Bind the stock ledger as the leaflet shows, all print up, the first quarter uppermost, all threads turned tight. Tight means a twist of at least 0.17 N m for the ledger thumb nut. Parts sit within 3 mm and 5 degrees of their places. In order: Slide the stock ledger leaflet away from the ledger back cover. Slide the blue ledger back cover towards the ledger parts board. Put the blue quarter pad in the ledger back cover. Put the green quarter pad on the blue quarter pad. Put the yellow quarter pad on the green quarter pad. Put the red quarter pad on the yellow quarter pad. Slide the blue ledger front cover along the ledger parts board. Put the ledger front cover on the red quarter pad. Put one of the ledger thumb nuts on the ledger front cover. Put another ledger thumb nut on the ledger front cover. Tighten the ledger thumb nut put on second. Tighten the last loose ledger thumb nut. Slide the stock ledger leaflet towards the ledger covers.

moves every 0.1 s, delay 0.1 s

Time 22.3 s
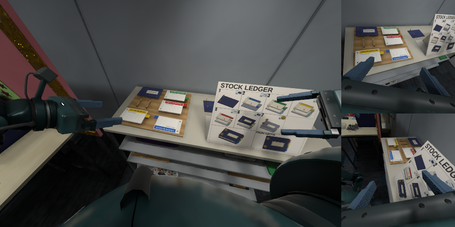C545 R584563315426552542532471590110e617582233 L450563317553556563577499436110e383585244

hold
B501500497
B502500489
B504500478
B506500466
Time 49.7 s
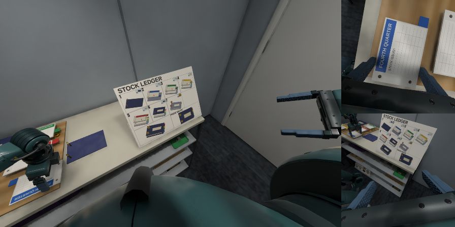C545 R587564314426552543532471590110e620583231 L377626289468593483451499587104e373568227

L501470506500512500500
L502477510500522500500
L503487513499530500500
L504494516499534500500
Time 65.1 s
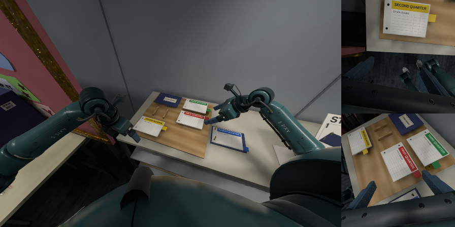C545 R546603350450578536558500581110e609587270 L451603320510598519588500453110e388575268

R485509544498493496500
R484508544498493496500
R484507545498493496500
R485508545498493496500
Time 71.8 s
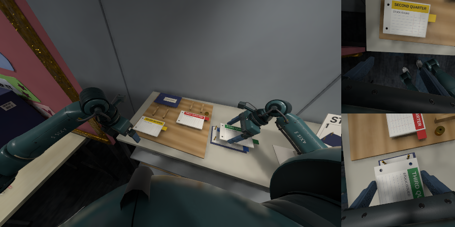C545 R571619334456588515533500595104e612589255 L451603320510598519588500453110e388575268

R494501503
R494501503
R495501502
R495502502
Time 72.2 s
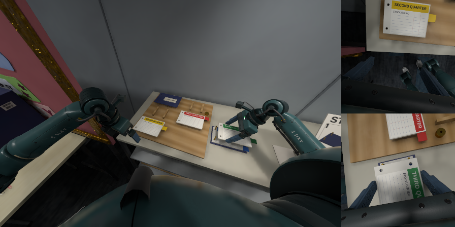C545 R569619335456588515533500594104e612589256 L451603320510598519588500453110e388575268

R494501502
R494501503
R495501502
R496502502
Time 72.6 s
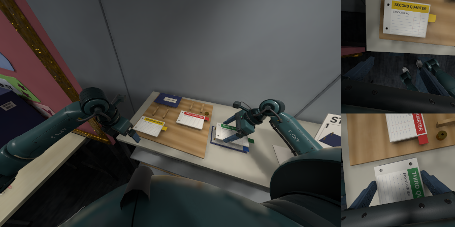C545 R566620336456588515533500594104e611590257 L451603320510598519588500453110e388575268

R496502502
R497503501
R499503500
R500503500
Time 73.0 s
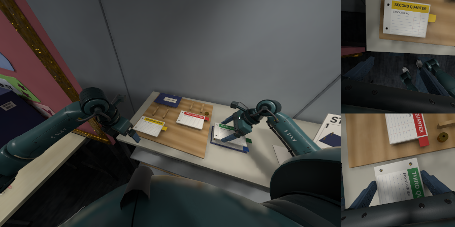C545 R565621337456588516533500594104e610590258 L451603320510598519588500453110e388575268

R500504500
R500505500
R500506500
R500506500
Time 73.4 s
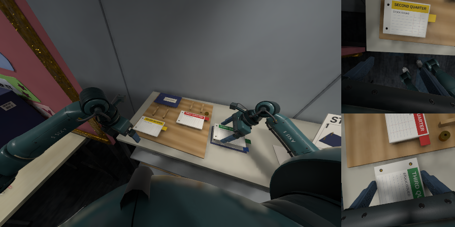C545 R565622337456588515533500595104e610591258 L451603320510598519588500453110e388575268

R500506500
R500506500
R500506500
R500506500
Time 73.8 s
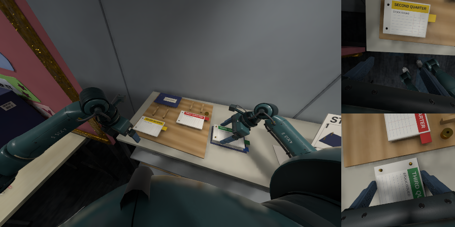C545 R565625337456588515533500594104e610591257 L451603320510598519588500453110e388575268

R500505500
R500505500
hold
hold
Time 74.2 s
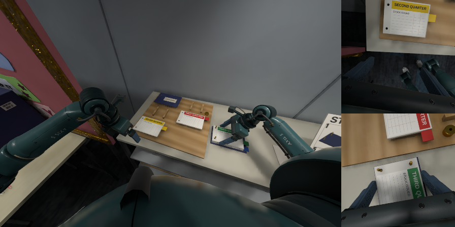C545 R565627337456588515533500595104e609592257 L451603320510598519588500453110e388575268

hold
R500500500500500500510
hold
hold
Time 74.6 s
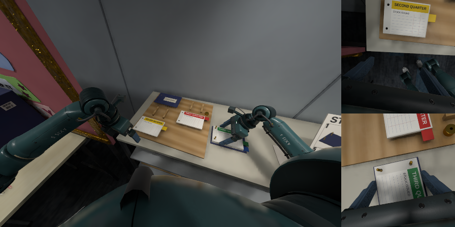C545 R565628337456588516533500595109e609592257 L451603320510598519588500453110e388575268

hold
R500497500
R500486500
R496475501e502496507
R482473503e498499514
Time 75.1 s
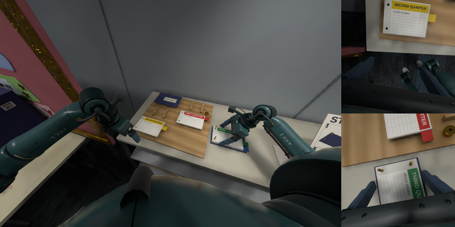C545 R565625337456588515533500594110e610591257 L451603320510598519588500453110e388575268

R467478505e492503521
R455485507e485506527
R448489508e479510531
R445492509e473512532
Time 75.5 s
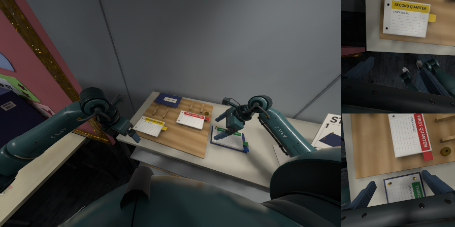C545 R553616339456588516533500594110e607592265 L451603320510598519588500453110e388575268

R445493509500501500500e469512532
R444493509e465510531
R445494508e463509529
R445495508e461507528
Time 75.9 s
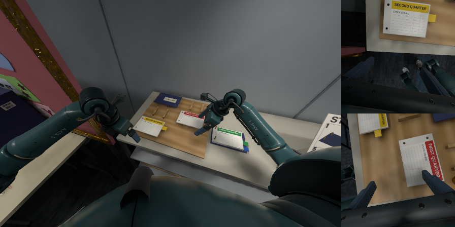C545 R530613342456589516534500594110e594597279 L451602320510598519588500453110e388575268

R444496508e459506526
R444496509501501500500e458503524
R445496509e457500522
R446498508e457498519
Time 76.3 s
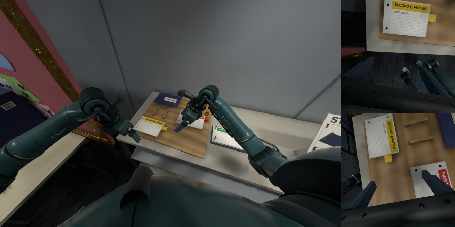C545 R507612346456589516535500594110e577599290 L451603320510598518588500453110e388575268

R446500508e457497517
R445502508e457495514
R446504508500501500500e457494512
R446506508e458492509
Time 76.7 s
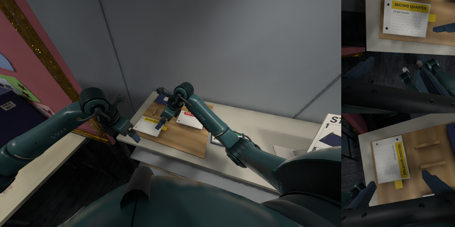C545 R484612350457589516535500594110e559597298 L451603320510598518588500453110e388575268

R451507508e462491507
R461506506
R473504504
R487502503501501501500
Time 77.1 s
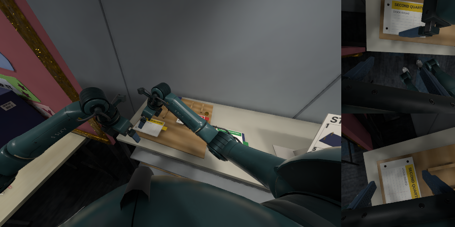C545 R464614353457589516536500593110e542593302 L451603320510598519588500453110e389575268

hold
R500501500
hold
R500502500
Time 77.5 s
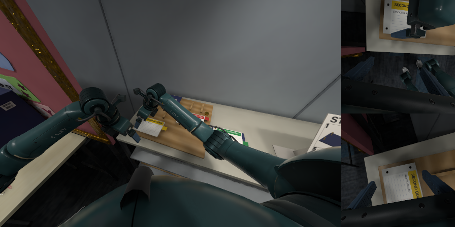C545 R460615354457588518536499593110e540593302 L451603320510598519588500453110e388575268

R501510501
R502518502499500501500
R503521501
R502519501
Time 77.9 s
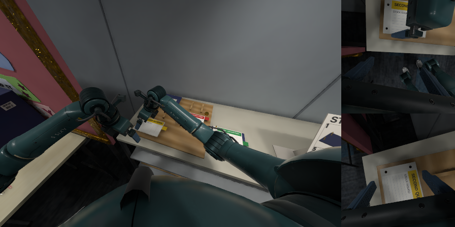C545 R461619354456588517536500593110e540594301 L451603320510598519588500453110e388575268

R501515500
R500511500
R500506500
hold
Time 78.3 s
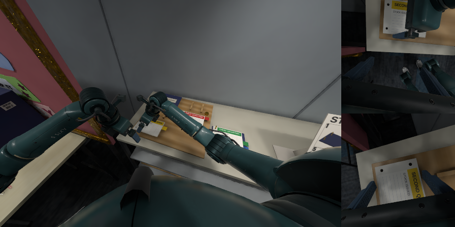C545 R461625354456588517536500593110e542595299 L451603320510598519588500453110e388575268

hold
R500500500500500500485
hold
hold
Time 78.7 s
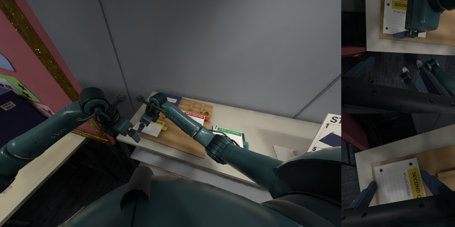C545 R461626354456588517536500593105e542596299 L451603320510598519588500453110e388575268

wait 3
R500497500
R500486500
R503475500e499496504
R513472498
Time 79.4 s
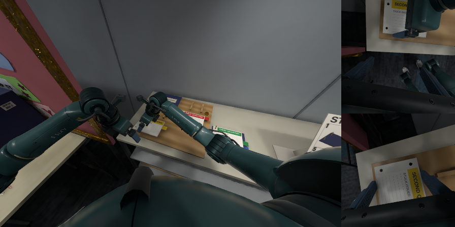C545 R461624354456588517536501593104e542595300 L451603320510598518588500453110e388575268

R525477496
R539487494
R549496492
R553502491e542511486
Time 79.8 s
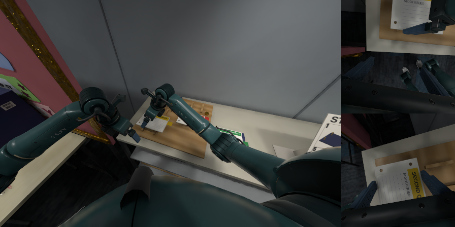C545 R471614353456588517536500593104e549595300 L451603320510598519588500453110e388575268

R553502491499499500500e541509484
R553502491e542506484
R554502491e543503483
R553501491500499500500e542501481
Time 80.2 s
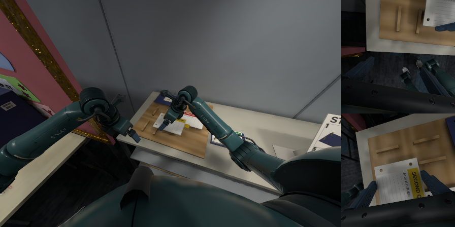C545 R493615349455588517536501593104e567599294 L451603320510598519588500453110e388575268

R553501491e542498479
R553501491e540496478
R554501491499499499500e540493477
R553501491e539491475
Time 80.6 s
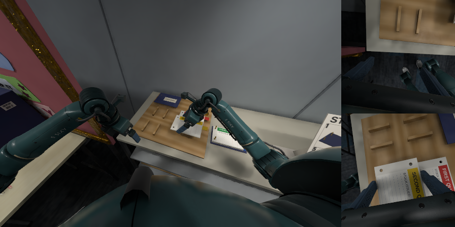C545 R515615345455588517535500594104e584599285 L451603320510598519588500453110e388575268

R553502491e537489473
R553503491e535488471
R554504491500499500500e533487470
R553506491e529486470
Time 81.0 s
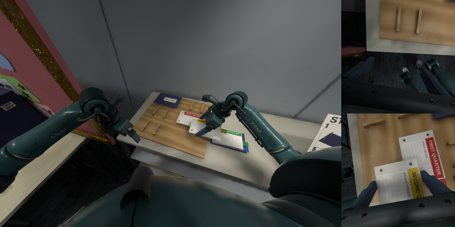C545 R537615341456588516534500594104e600595274 L451603320510598519588500453110e388575268

R552507491e525486470
R551507491e520487472
R547507492e515490475
R538506494
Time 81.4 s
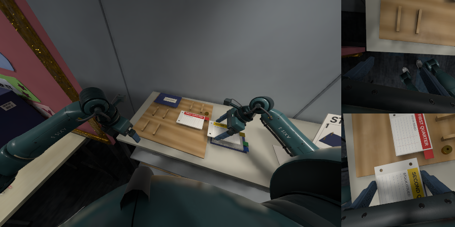C545 R559617337455588515533500594104e611589261 L451603320510598519588500453110e388575268

R526504495
R513502498
R504501499
hold
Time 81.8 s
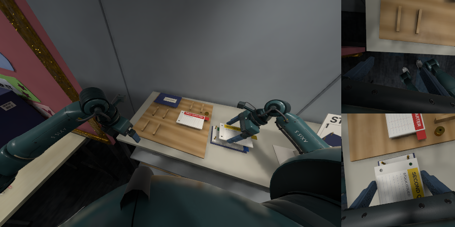C545 R571619335455588515533500594104e614587255 L451603320510598519588500453110e388575268

hold
R499500500
R497500501
R495500502
R494501502
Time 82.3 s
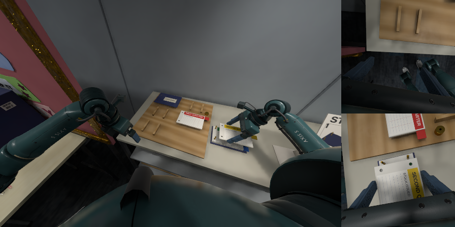C545 R570619335456588515533500594104e614587255 L451603320510598519588500453110e388575268

R494501502500499500500
R494500502
R495500502
R494500502
